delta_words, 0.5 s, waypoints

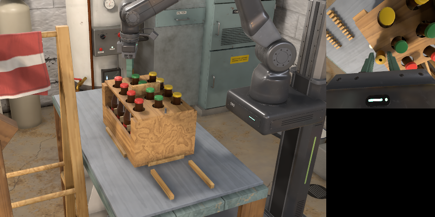R -105 536 1384, 0 100 0, -2 0 -100, 33. Base. Camera 741, 1 44 90, 100 -3 0

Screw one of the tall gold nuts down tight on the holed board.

R down 1 cw 1 close 33 B500500500
